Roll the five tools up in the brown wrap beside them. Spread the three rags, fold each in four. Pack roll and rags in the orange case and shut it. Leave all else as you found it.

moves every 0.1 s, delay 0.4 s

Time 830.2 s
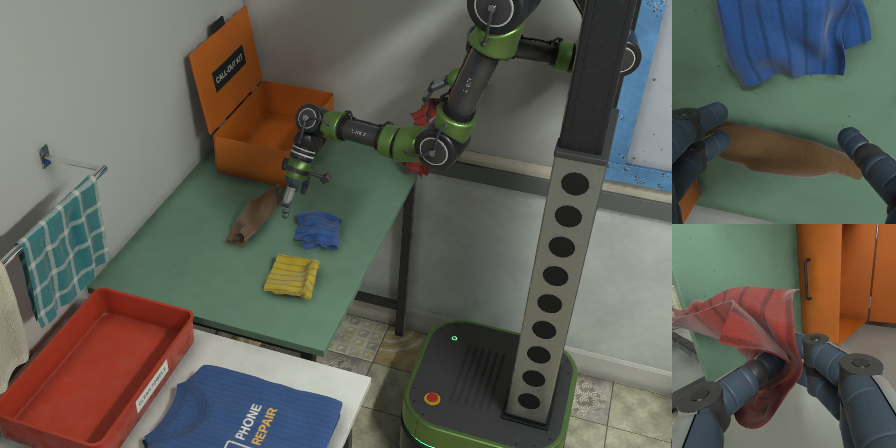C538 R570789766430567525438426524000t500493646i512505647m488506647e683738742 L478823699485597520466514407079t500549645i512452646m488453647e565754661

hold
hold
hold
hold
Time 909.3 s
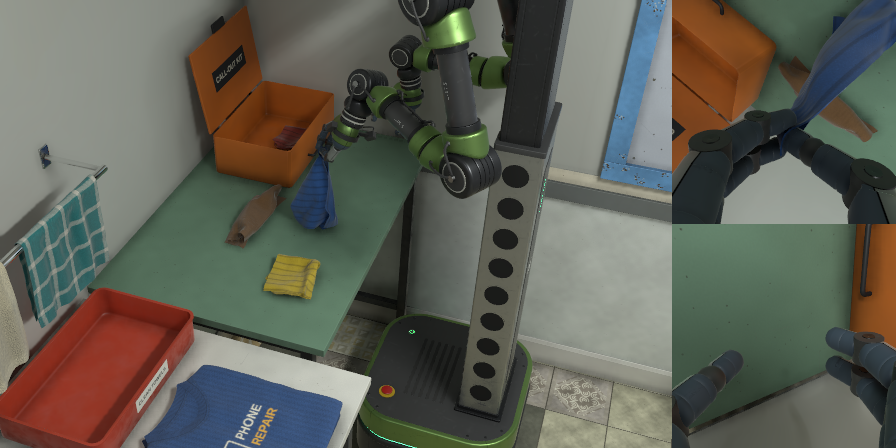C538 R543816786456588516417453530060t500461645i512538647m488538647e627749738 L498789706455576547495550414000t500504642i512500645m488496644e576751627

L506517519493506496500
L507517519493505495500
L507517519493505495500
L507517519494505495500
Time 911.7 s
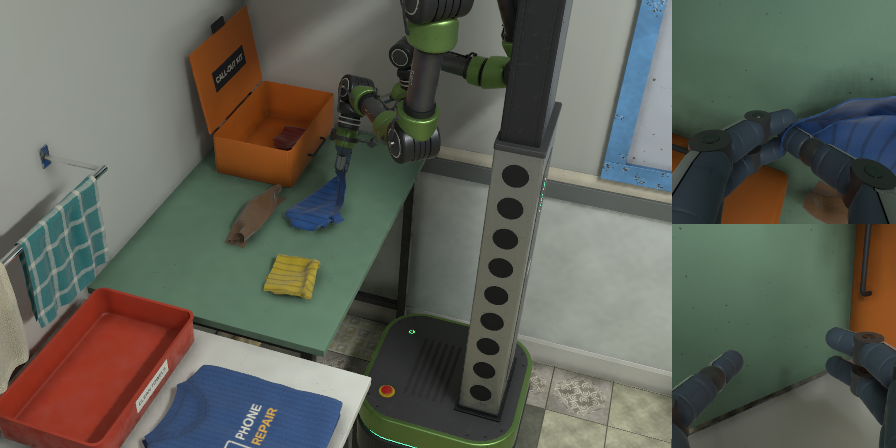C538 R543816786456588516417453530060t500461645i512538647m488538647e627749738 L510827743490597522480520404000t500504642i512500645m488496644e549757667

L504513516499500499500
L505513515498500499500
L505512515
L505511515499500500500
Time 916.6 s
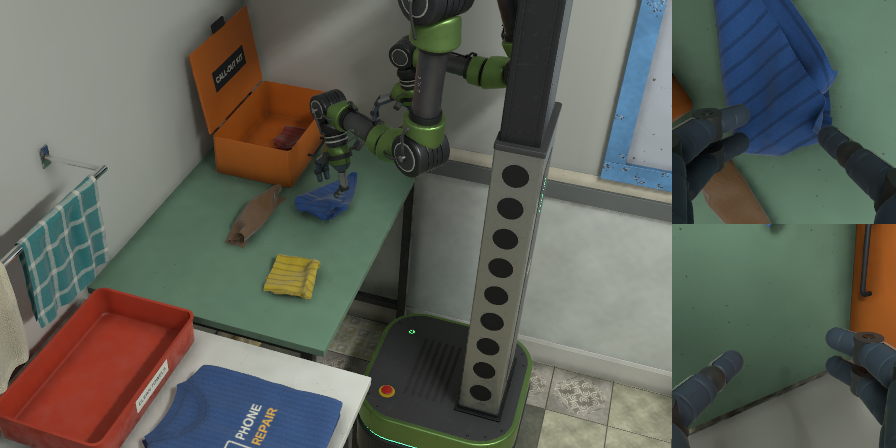C538 R543816786456588516417453530060t500461645i512538647m488538647e626749738 L501827720485597521556526422049t500534645i512467646m488467647e554758655

hold
hold
R498501497499503499500i500499500m500499500 L501501500
R494503494498505498500t500503500i500497500m500497500 L502502500499501500500t500499500m500501500
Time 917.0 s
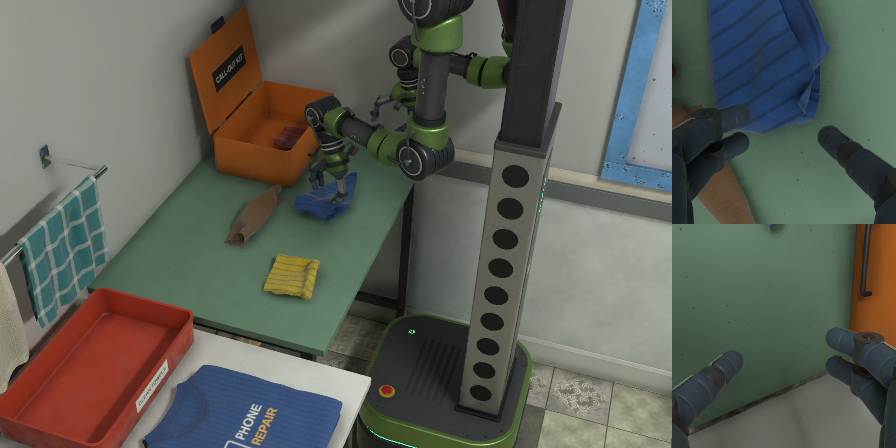C538 R543816786456588516417453530060t500461645i512538647m488538647e627749738 L499827715484597520562526426049t500534645i512467646m488467647e555758654

R489506489498508497500t500506499i500496499m500496499 L503503501499502499500t500496500i500503500m500503500
R486509487497511496500t500503500i500497500m500497500 L503504502498504499500t500497500
R484510485497513495500t500504500i500496500m500496500 L503505502498504498500t500494499i500505499m500505499
R483510485496513495500t500510498i500492499m500492499 L503505502498504498500t500499500i500502500m500502500
R483509484496513495500t500502500i500499500m500499500 L503505501498504499500t500496500i500502500m500503500
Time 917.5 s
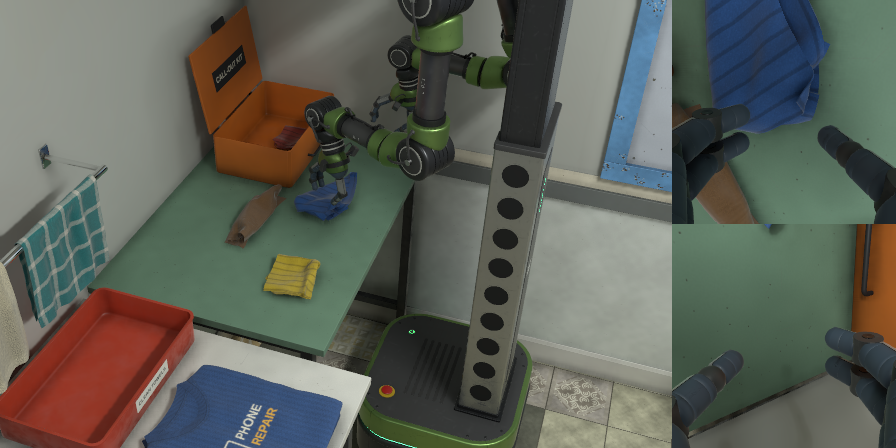C538 R542816785458589517417454533059t500462645i512537647m488537647e626749740 L500828715484597520562526425049t500534645i512467646m488467647e555758654

R483510484496513495500t500507499i500494499m500494499 L504505501498504499500t500501500i500499500m500499500
R483510484496513494500t500498502i500499501m500499501 L504505500498504499500t500497500i500502500m500502500
R484510484496513494500t500503500i500497500m500497500 L503505501499503499500t500499500
R484510485496513495500t500499501i500499501m500499501 L503505501499503499500t500496500m500503500
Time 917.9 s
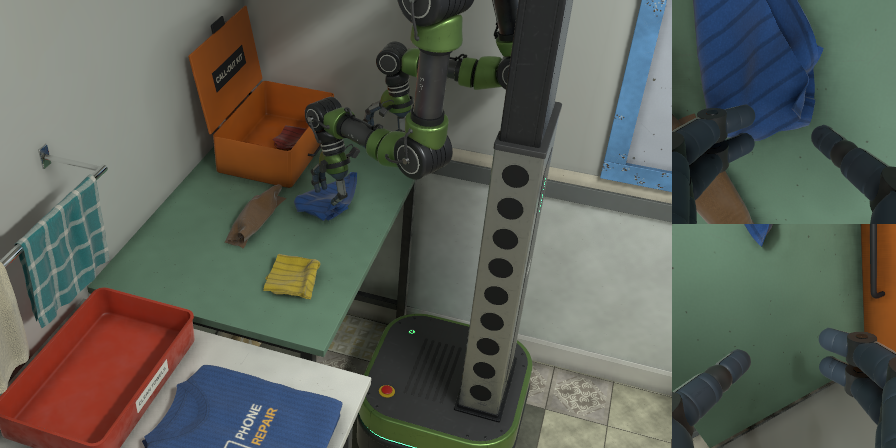C538 R537820781465592519421460546046t500469645i512532646m488532646e622752747 L501829716486597518559523422040t500529645i512471646m488471646e554758655

R485512485495512495500t500505499i500497500m500496500 L503505501499503499500t500500501i500502500
R485513487494511495500t500501500m500498500 L503505501499503499500t500497500i500502500m500502500
R486515487493511494500t500505499i500496499m500496499 L503505500499502499500t500501500i500501500m500500501
R487516488493511494500t500501501i500498500m500498500 L503506500
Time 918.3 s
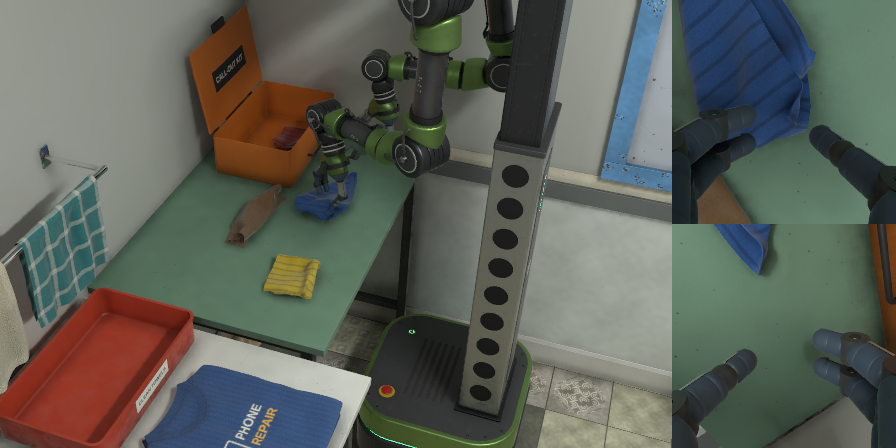C538 R531824775475595520427468560040t500471645i512529646m488529646e615755753 L502831716488598516555520419037t500527645i512472646m488473646e553758656

R488517488493511494500t500504499i500497499m500496499 L503506500499501500500
R489517489493510494500t500501501i500498501m500498501 L503506500m500501499
R490518490492509495500t500504499i500497500m500498500 L502506499m500501499
R492519492493507495500t500510497i500493498m500493498 L502505499
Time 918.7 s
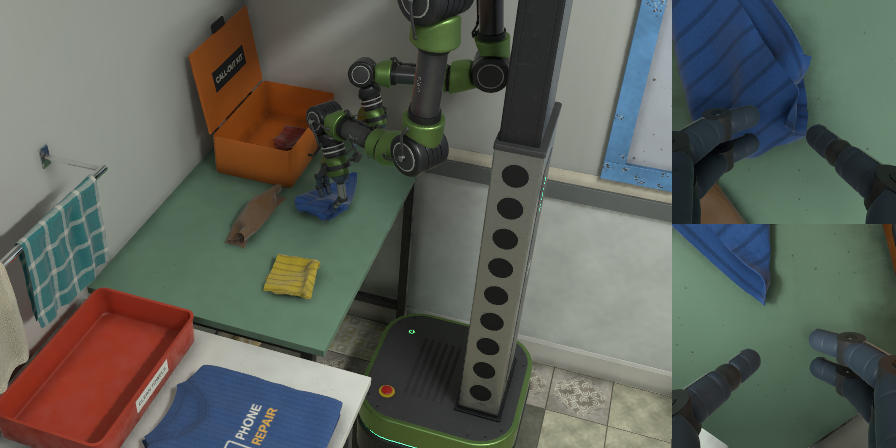C538 R525829770484597517435477572034t500474645i512526646m488526646e606757756 L502833717490598515553518417033t500525645i512474646m488475647e552758657

R494520493494505496500t500502500i500498500m500498500 L502505499i500499500
R496518495496503497500t500497502i500501501m500501501 L502505499i500501500
R499514497497502498500t500494502 L502504499
R500508499
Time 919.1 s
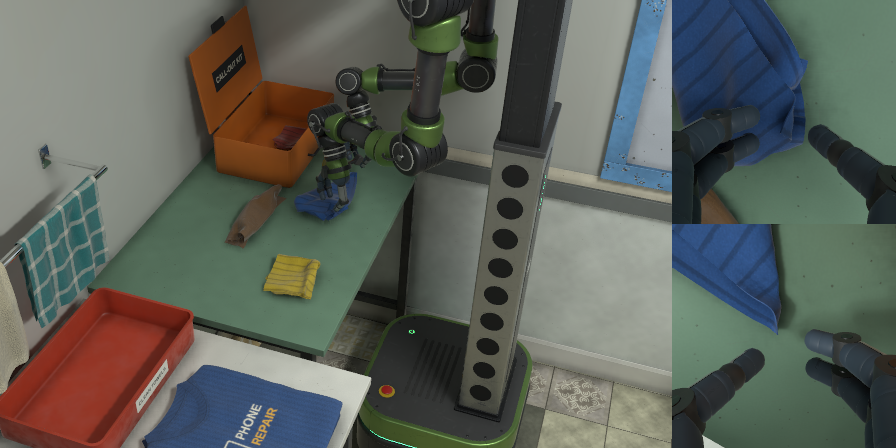C538 R521835766493599510443488582028t500478645i512523646m488523646e597758758 L503836717490598515552517416035t500527645i512474646m488475646e552758658

hold
hold
hold
R500501499 L500501499
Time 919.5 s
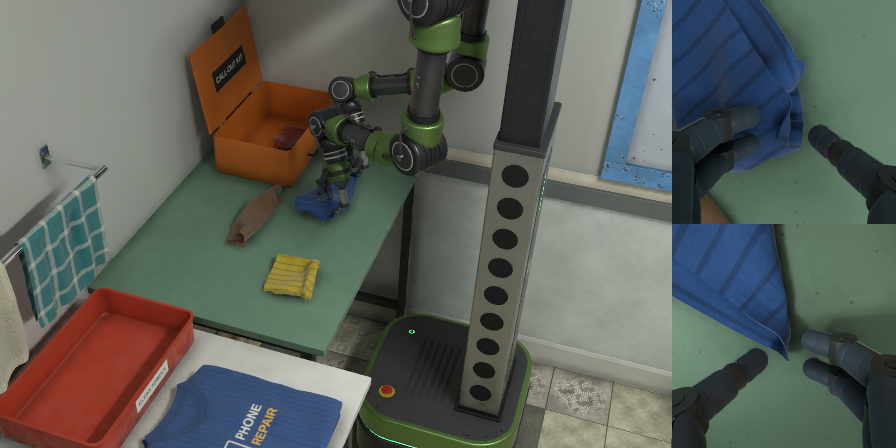C538 R520842764499600503447496585026t500478645i512521647m488522647e591758759 L503838717490598514552517416034t500527645i512475646m488475646e552758658

R500502499 L500503499
R499504498 L500504499
R499504499 L500504499
R500504499 L500504499
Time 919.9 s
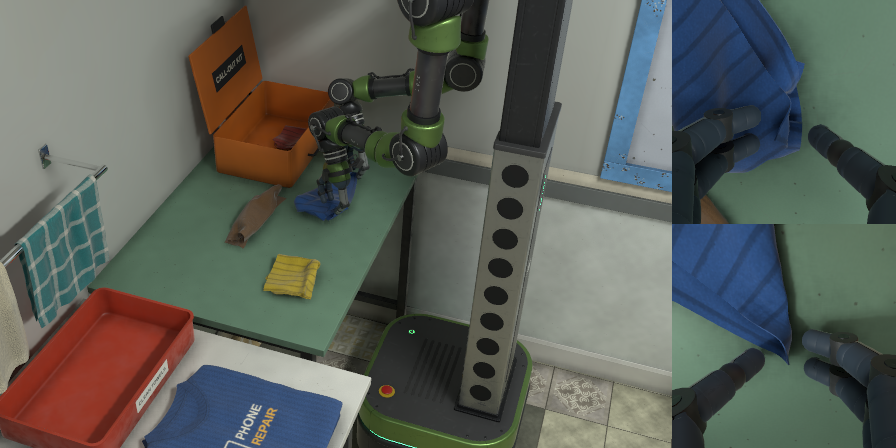C538 R519843764499600503448497585028t500477645i512522647m488522647e590758759 L504838717490598515552517416034t500527645i512475646m488475646e552758658

R500503499 L500503499
R500502499 L501502499
hold
hold
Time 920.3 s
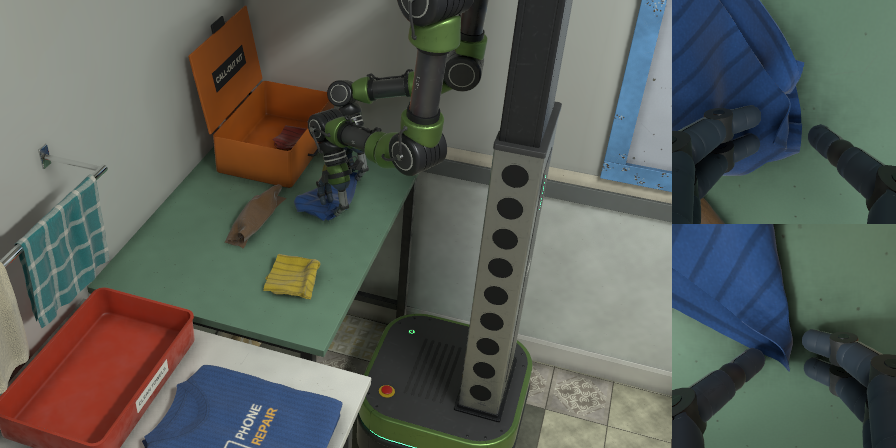C538 R519844764498600503448496585028t500477645i512522647m488522647e590758759 L503839716490598515552517416034t500527645i512475646m488475646e552758658

hold
Rt500502501i500497500m500497500 Lt500496500i500503500m500503500
Rt500504499i500496499m500496499 Lt500497499i500501500m500502500
Rt500512496i500490497m500490497 Lt500490497i500506498m500507498
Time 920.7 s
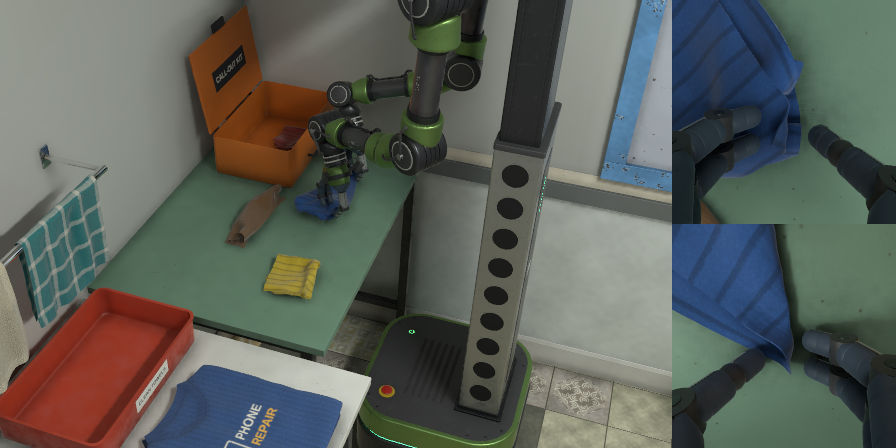C538 R519845764499600503447497585027t500477645i512522647m488522647e589758759 L503840716490598515552517416034t500527645i512475646m488475646e551758658

Rt500519492i500485495m500485495 Lt500498500i500501500m500501500
Rt500513495i500490497m500490497 Lt500492498i500506499m500506499
Rt500491504i500507503m500507503 Lt500503501i500500501m500499501
Lt500497500i500502500m500503500
Rt500488505i500509503m500509503 Lt500504502i500498501m500498501
Rt500494502
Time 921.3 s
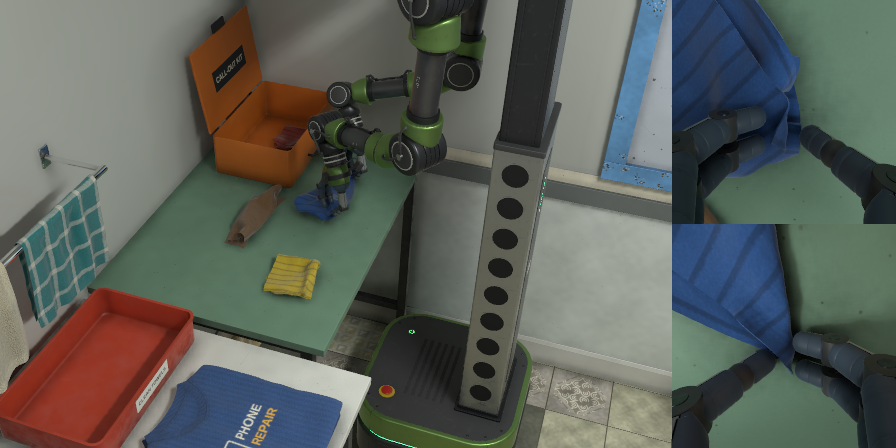C538 R519845764499600503447497585007t500489642i512512644m488512644e589758759 L503840716490598515552517416023t500520644i512479645m488480645e551758658

Rt500495502
Rt500498501i500499500m500499500 Lt500498500i500503500m500502500
Rt500502500i500496499m500496499 Lt500497499i500501500
Rt500499501i500499500m500499500 Lt500490497i500506499m500507498
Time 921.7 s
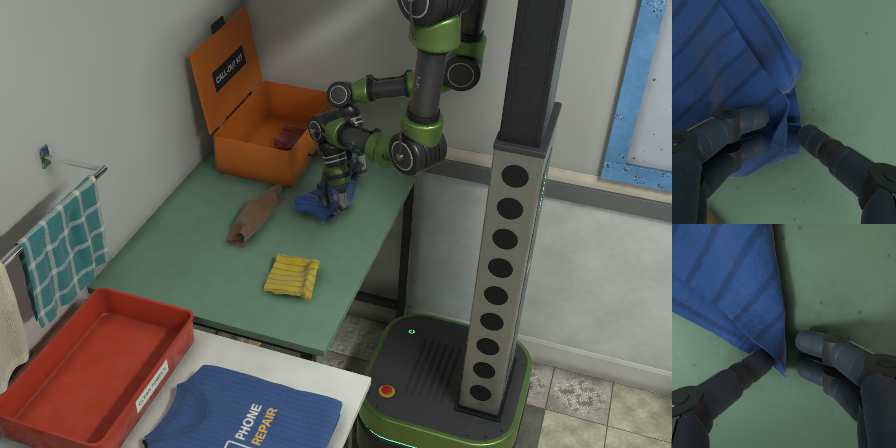C538 R519845764498600503448496585018t500483644i512518647m488518647e589758759 L503840716490598515552517416021t500519645i512480646m488481646e551758658

Rt500504499i500496499m500496499 Lt500498500i500501500m500501500
Rt500499500i500500501m500500501 Lt500493498i500506499m500506499
Rt500499501i500501500m500500501 Lt500493498i500506499m500506499
Ri500501500m500501500 Lt500495498i500505499m500505499
Rt500501500i500497499m500497499 Lt500491497i500508498m500508498
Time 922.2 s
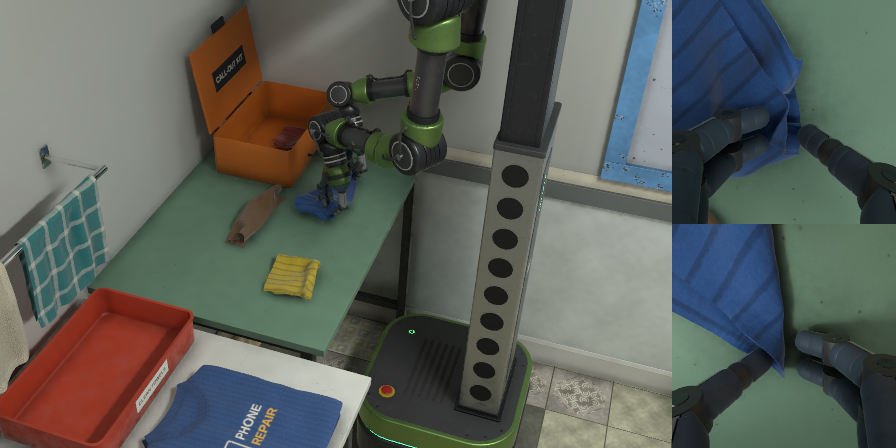C538 R519845764499600503448497585016t500483645i512516646m488517646e589758759 L503840716490598515552517416018t500517644i512481646m488483646e551758658

Rt500508497i500491498m500491497 Lt500490496i500510497m500509497
Rt500515493i500486495m500486495 Lt500492497i500507497
Rt500514493i500488495m500488495 Lt500496499i500504499m500504499
Rt500494503i500505502m500506502 Lt500499501i500502500m500501500
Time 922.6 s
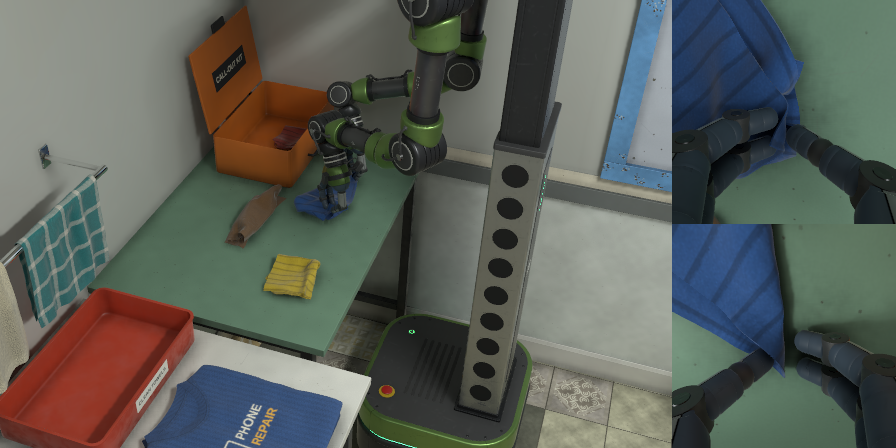C538 R519845764499600503448497585016t500484645i512516647m488516647e589758759 L503840716490598515552517416005t500510642i512488645m488488645e551758658

Rt500493504i500504503m500504503 Lt500494498i500506498m500505498
Rt500501501i500498500m500498500 Lt500491496i500509497m500508497
Rt500512495i500489496m500489496 Lt500492497i500508497
Rt500513494i500489495m500488495 Lt500494498i500507498m500506498
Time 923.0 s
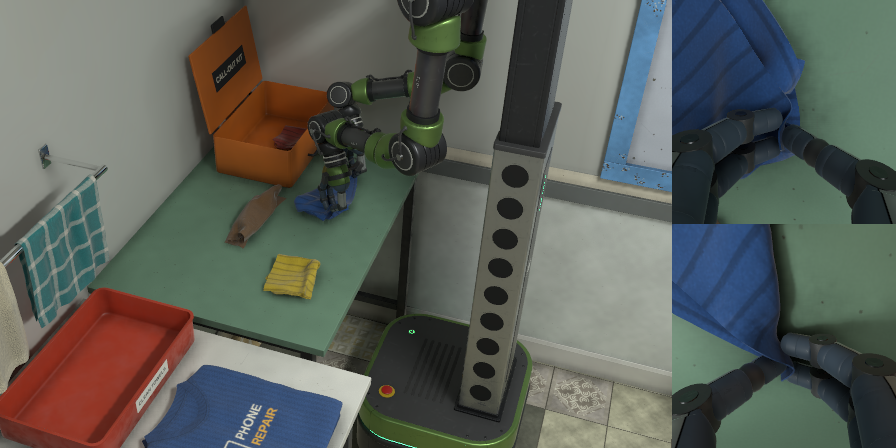C538 R519845764499600503448497585000t500494640i512506643m488506643e589758759 L503840716490598515552517416000t500507642i512490645m488491644e551758658

Rt500496503i500500502m500500502 Lt500488494i500512495m500510496
Rt500498502i500501501m500502501 Lt500486493i500514494m500512495
Rt500507497i500494498m500495498
Rt500516492i500487494m500487494 Lm500511495
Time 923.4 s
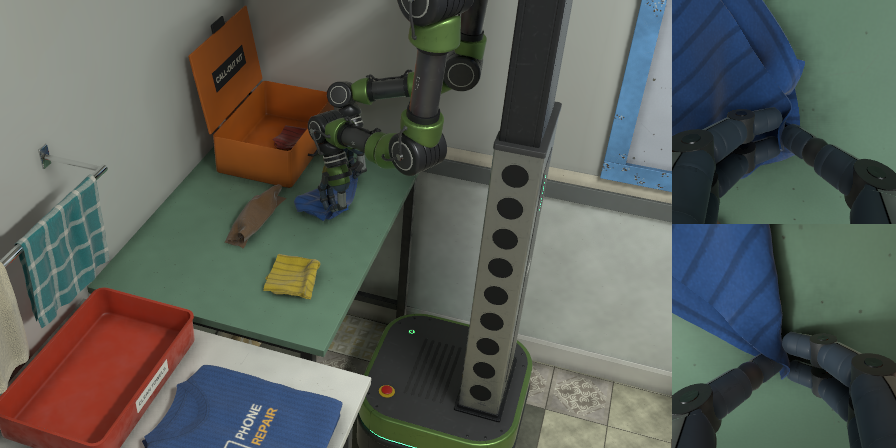C538 R519845764498600503448496585000t500493642i512506644m488506644e589758759 L503840716490598515552517416000t500507642i512490645m488492645e551758658

Lt500489494
hold
hold
Rt500514493i500487494m500489495 Lm500511495
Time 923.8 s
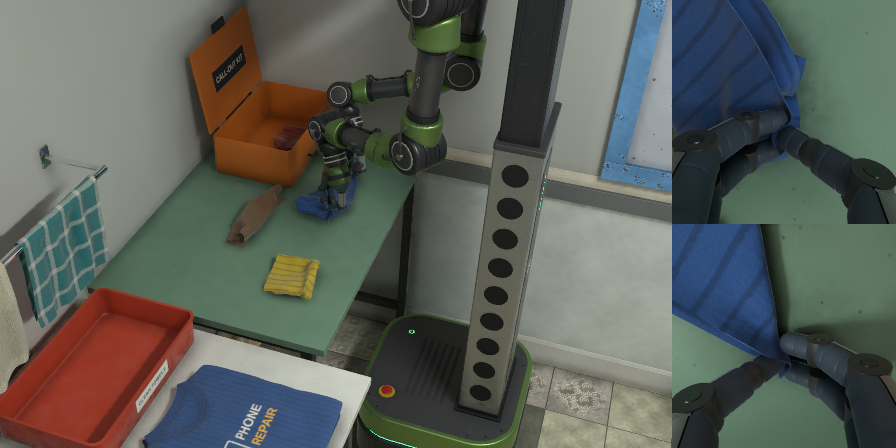C538 R519845764498600503448496585000t500493643i512506645m488506645e589758759 L503840716490598515552517416000t500503641i512494644m488493644e551758658

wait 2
R502494499503497502500 L501495498502497501500
R502488498506494504500 L501490497504495502500
R502483497508492506500 L502487496505493503500
R502482496509492507500 L503485496505492504500
R502482496509491507500 L503485495505491504500
R502481496509491507500 L503484495506490504500
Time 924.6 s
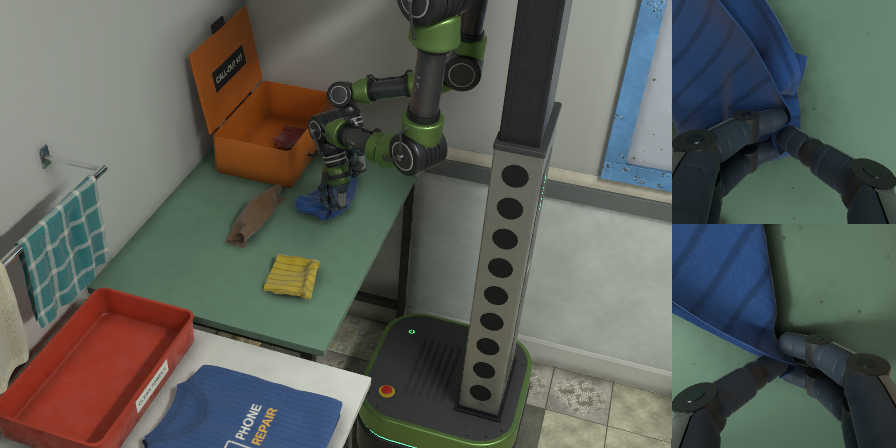C538 R519843764497600506445493583000t500495643i512505645m488504644e591758759 L503839716489598516554519418000t500503641i512494644m488493644e553758657

R501480496508490507500 L503484494506490504500m500511495
R501480496507490507500 L503484494505490505500
R501480496506490507500 L504484494505490505500
R501480496506489507500t500514492 L505483493504489505500
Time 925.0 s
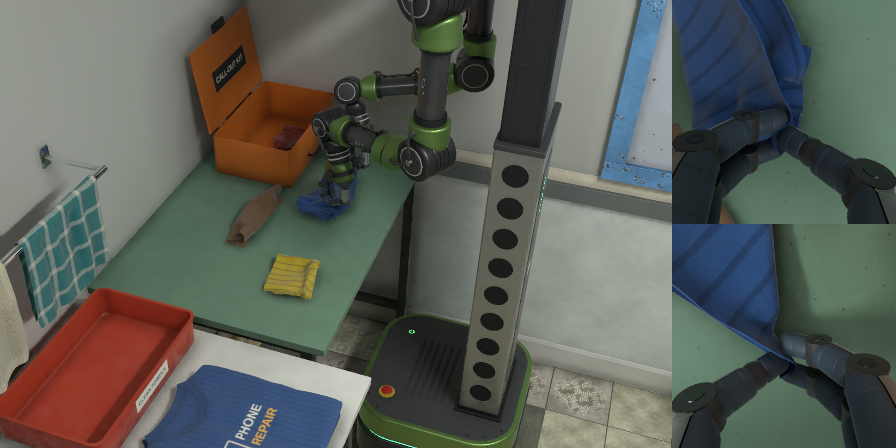C538 R519838763488598515439481577000t500495643i512505645m488504644e597758758 L504834715484597520560526425000t500503641i512494644m488494644e556758653

R501480496506488507500 L506482493505488505500
R500480495506487507500 L506482492504487506500
R500480495505486507500 L508482491504487506500
R499479495505486507500 L508482492504486506500
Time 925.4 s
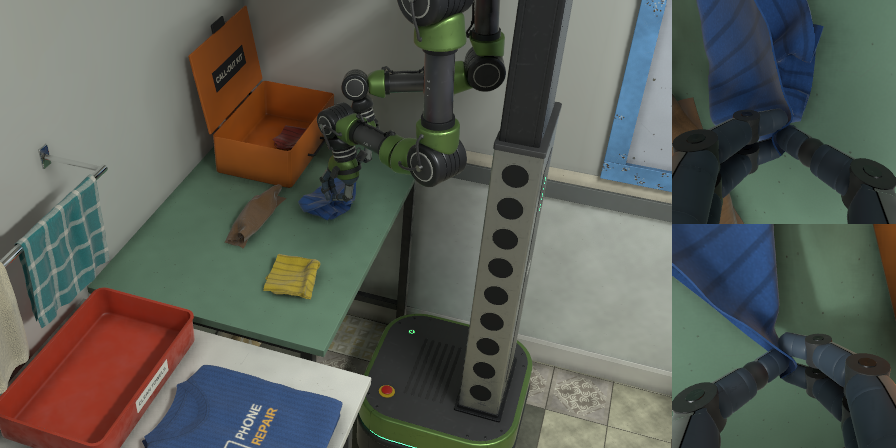C538 R519831762478595521432469566000t500495643i512505645m488504644e603757758 L504828713475594524567534435000t500503641i512494644m488494644e561757647

R498479494505485508500 L510482491504485506500
R497479494505484508500 L510482491504484506500
R497479494504483508500 L511482490503483505500
R497480494503483507500 L511482490502483505500
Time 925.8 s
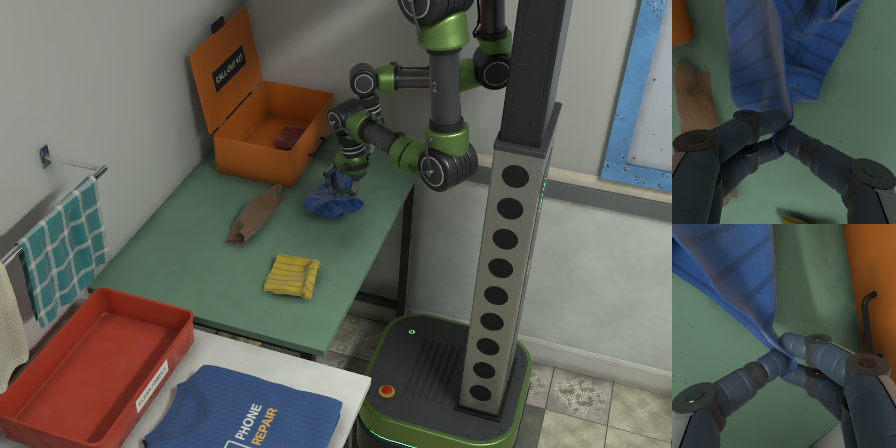C538 R518824760466591523425459552000t500495642i512505645m488504644e609756759 L506822710465591524574542448000t500503641i512494644m488494644e566756640

R496480493503483506500 L512482490502483504500
R495481493503484506500 L512483490501483503500
R494482492502484505500 L512483490501484502500
R494483491502484504500 L511483490500484502500
